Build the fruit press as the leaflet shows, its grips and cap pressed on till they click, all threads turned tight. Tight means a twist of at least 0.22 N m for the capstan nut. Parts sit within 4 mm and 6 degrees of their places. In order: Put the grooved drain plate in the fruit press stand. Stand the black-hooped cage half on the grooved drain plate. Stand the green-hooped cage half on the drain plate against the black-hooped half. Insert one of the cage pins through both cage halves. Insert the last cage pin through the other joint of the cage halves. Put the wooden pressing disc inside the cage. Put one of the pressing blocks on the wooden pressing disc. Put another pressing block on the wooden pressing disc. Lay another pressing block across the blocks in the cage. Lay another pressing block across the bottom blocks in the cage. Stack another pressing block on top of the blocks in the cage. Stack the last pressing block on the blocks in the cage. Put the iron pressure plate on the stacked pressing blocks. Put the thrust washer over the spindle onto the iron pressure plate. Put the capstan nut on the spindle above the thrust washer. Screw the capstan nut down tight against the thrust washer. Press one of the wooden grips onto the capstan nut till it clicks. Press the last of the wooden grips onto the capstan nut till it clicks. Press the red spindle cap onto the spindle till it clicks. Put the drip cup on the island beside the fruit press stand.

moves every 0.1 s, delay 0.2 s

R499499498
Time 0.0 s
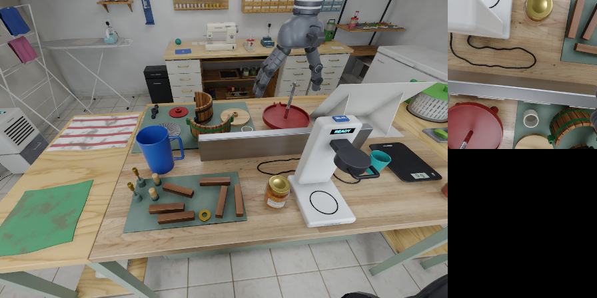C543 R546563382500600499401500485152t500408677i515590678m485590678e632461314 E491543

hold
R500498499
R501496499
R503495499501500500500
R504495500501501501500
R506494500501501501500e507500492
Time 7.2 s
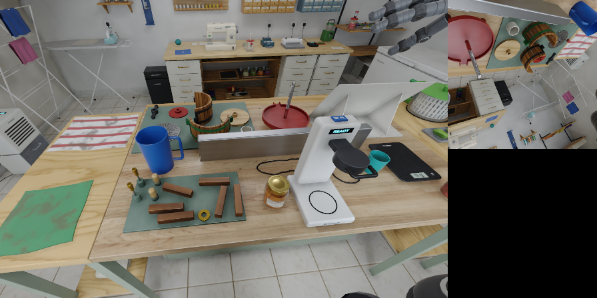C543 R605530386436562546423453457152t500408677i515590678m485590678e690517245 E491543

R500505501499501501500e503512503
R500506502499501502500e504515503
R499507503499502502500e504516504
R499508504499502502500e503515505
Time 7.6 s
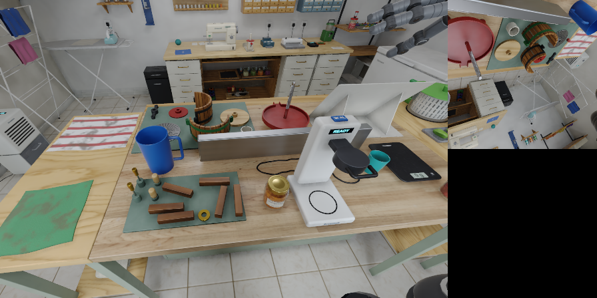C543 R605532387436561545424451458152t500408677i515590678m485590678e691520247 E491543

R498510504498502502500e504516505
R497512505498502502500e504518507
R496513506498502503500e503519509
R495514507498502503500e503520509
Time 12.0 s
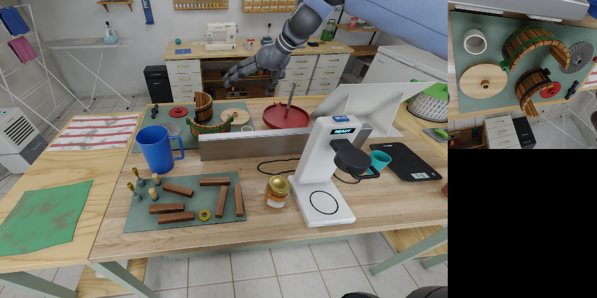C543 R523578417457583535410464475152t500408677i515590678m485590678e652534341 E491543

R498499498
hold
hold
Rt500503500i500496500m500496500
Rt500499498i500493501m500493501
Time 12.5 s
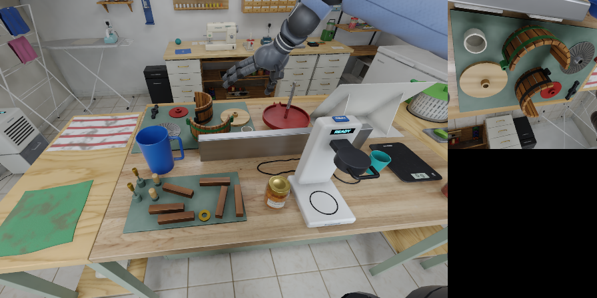C543 R523578417457583535410464475152t500408677i515590678m485590678e652534342 E491543

Rt500518506i500473507m500473507
Rt500528508i500472506m500472506
Rt500527507i500472504m500472504
Rt500517503i500471501m500478501
Rt500511500i500472499m500483499
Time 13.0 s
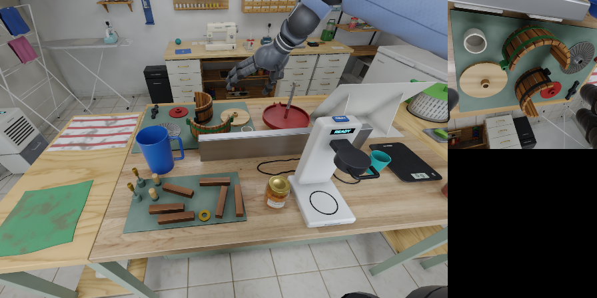C543 R523578417457583535410464475112t500429683i515564684m485564684e652534342 E491543

Rt500510499i500472497m500486498
Rt500511498i500473495m500489497
Rt500514497i500473493m500490497
Rt500515496i500474491m500491496
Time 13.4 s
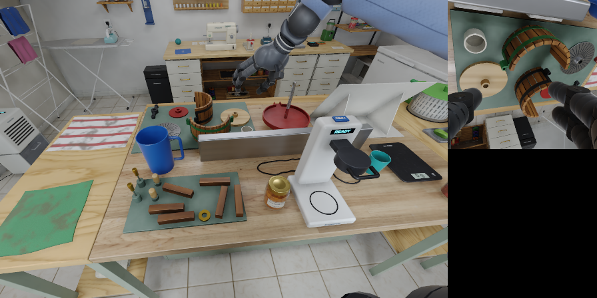C543 R523578417457583535410464475069t500446684i515530683m485542683e652534342 E491543

Rt500515495i500477490m500493497
R497499499t500511496i500484491
R485503501500500498500i500489492m500498499e491488506
R471509504499501496500i500493492e477481517
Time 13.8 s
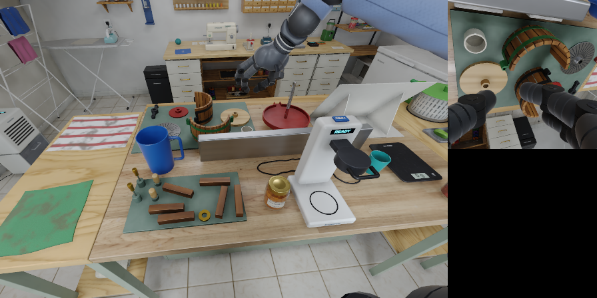C543 R523578417457583535410464475030t500464679i515500672m485532679e651534342 E491543

R455515508499502495500t500501499i500495493e461472526
R444520510499502493500i500496493e448474534
R441520510499502492500i500496493e439482538
R439522510499502492500i500497494e433490539
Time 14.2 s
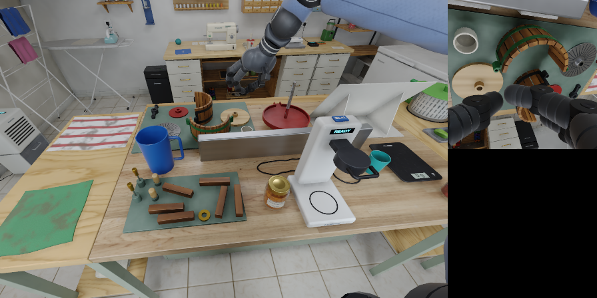C543 R506584420464587534407470477020t500468677i515489662m485531678e635523353 E491543

R440522510500503493500e432494535
R441521510500503493500e429495531
R440521509500502492500
R440521510500502492500
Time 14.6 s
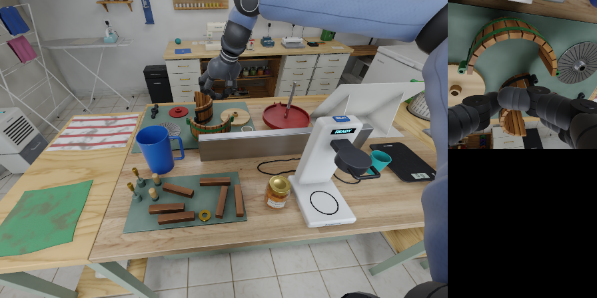C543 R484593425474590534404479480018t500468676i515486656m485531678e605518368 E491543

R439522510500502492500
R440521510499502493500e419503515
R442521510500502493500e422502509
R444520510500502493500
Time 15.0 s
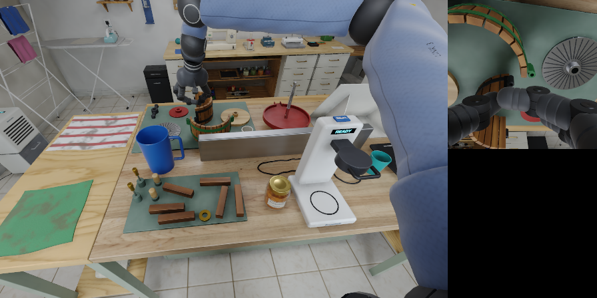C543 R460603429485593533402490483018t500468676i515486656m485531678e572518376 E491543

R445521509500501493500
R445525509500501493500
R450530509501501493500e424516493
R461539506501501495500e436509490
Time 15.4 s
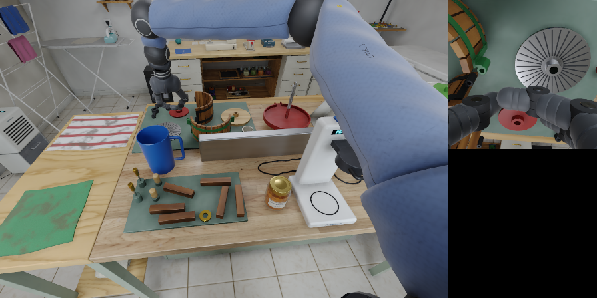C543 R437612434496595531401500485018t500468676i515486656m485531678e538521376 E491543

R474544504501501497500e451503489
R488538502e470500492
R496529500e483500495
R501515500e494502499
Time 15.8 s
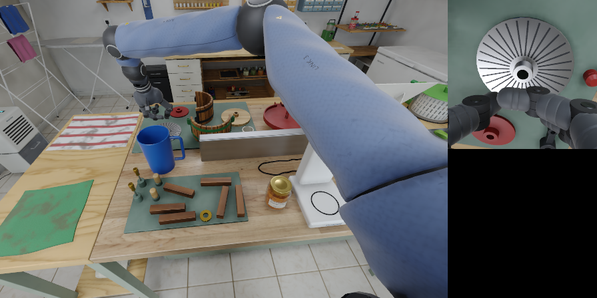C543 R423630437503595531401508487018t500468676i515486656m485531678e517522372 E491543

hold
hold
hold
R499498498500500500500
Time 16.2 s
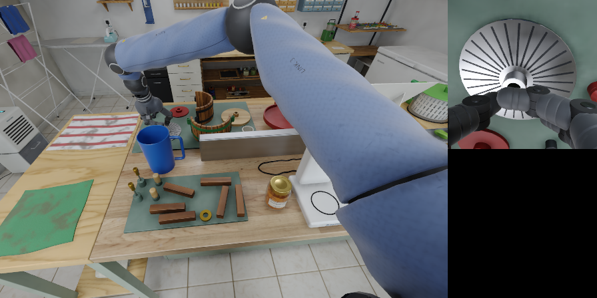C543 R422635437503595531401507487018t500468676i515486656m485531678e515521371 E491543

hold
R503503499
R510511498
R512518498
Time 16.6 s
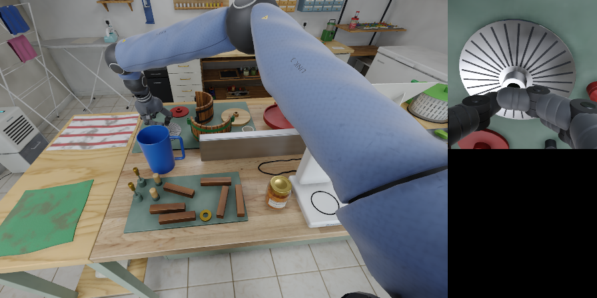C543 R422636437503595531401507487018t500468676i515486656m485531678e516522372 E491543

R507520498
R501515498
R499506499
R499500499
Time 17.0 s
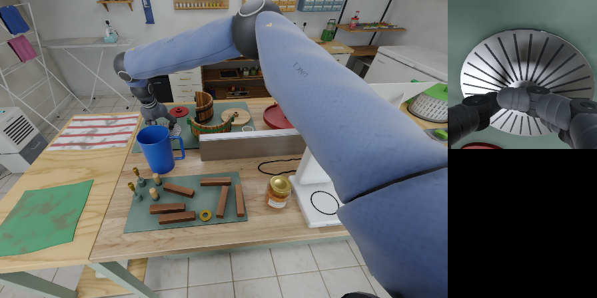C543 R426644437503595531401507487018t500468676i515486656m485531678e518526373 E491543

hold
Rm500501500
Rt500522499
Rt500521499m500484499
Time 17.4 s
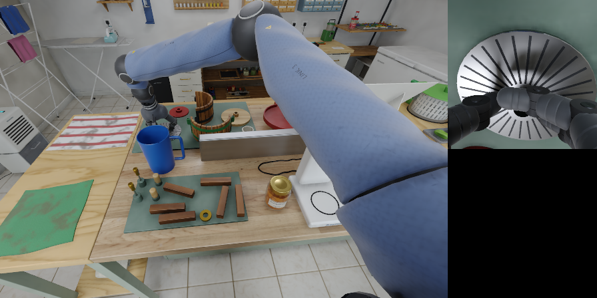C543 R426644437503595531401507487018t500468676i515486656m485530678e519526374 E491543

Rt500519500
Rt500521497
Rt500524494
Rm500487497
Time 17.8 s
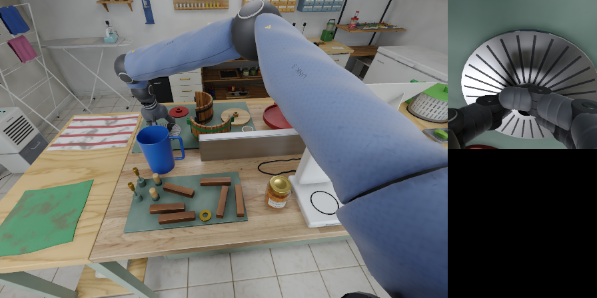C543 R426643437503595531401508487004t500481679i515488657m485526680e518526374 E491543

Rm500485497
Rt500520493m500483496
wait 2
R497495498
R498487498
R499479499e500489498
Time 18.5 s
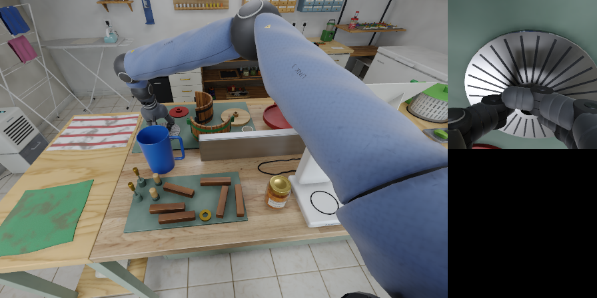C543 R426643437504595531401508487003t500484680i515490658m485528681e518526374 E491543

R500476498e500486497
R499481497e498493498
hold
hold
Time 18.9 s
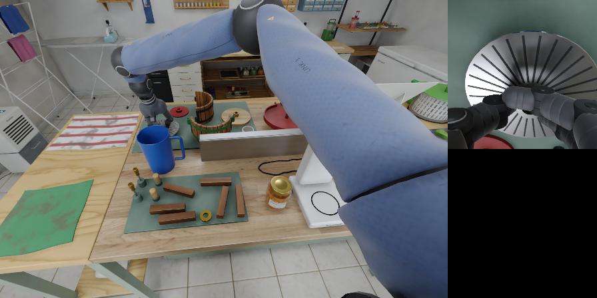C543 R426636437503595531401507487003t500485680i515491658m485529681e519521372 E491543

hold
hold
hold
R500496498
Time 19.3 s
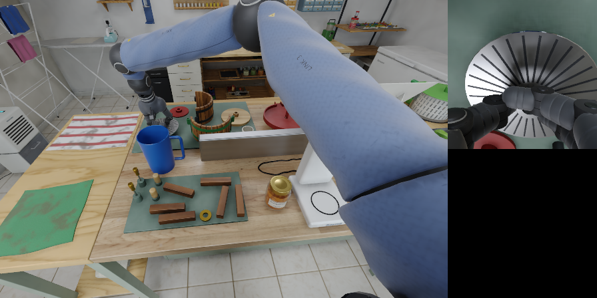C543 R426635437503595531401507487003t500485680i515491658m485529681e519520372 E491543

R500492499e498498500
R499487499e497493500
R499481499e497487500
R499477498e498484500
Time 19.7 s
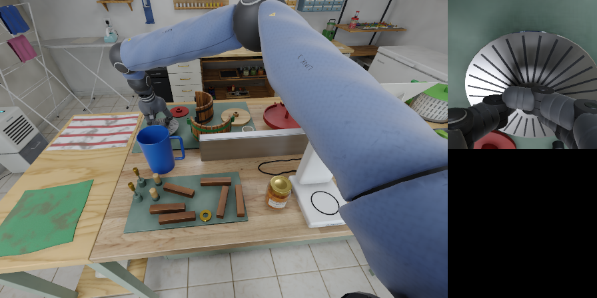C543 R426635437503595531401507487003t500485680i515491658m485529681e519519372 E491543

R499474498e498482500
R499475498e498482500
R500477499e497483500
R500479499e497485500
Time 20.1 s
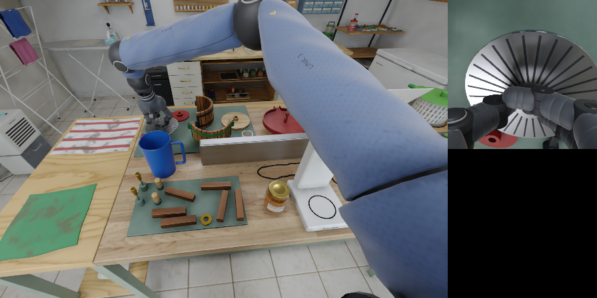C543 R426633437503595531401507487002t500485680i515491658m485529681e519518372 E491543

R499480498e497487501
R499478498e497485501
R500479498e497484501
R500477499e497482500
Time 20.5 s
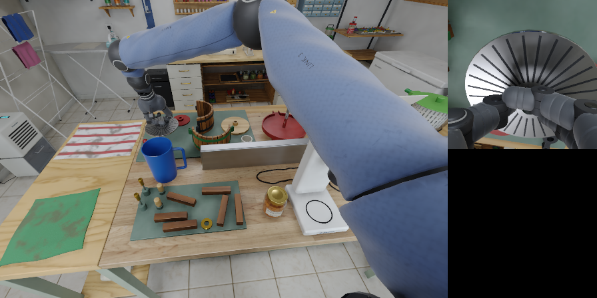C543 R426633437503595531401507487002t500485680i515491658m485529681e519518372 E491543

R499478498e497483500
R499476498e497483500
R499478498e497485500
R499480499e497487500
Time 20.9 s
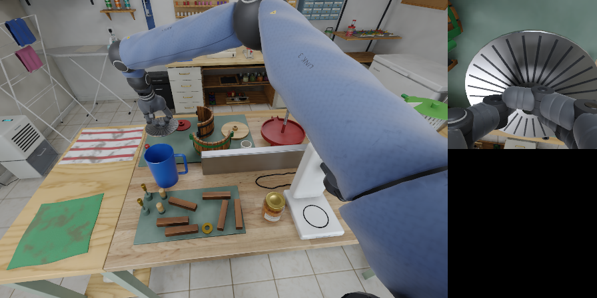C543 R426633437503595531401507487002t500485680i515491658m485529681e519518372 E491543

R499484499e497489501
R500480498e497485501
R500477498e497483500
R499479498e497485500
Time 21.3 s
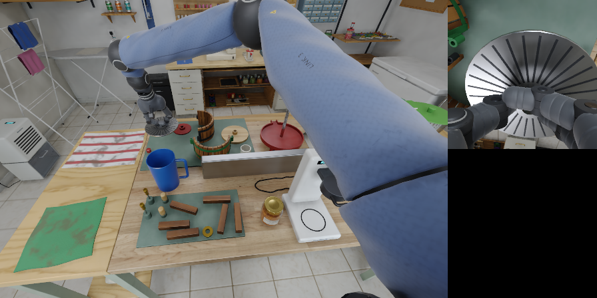C543 R426634436503595531401507487002t500485680i515491658m485529681e519520372 E491543

R499480498e497486501
R499477499e497483501
R499476499e497482500
R499480498e497485500
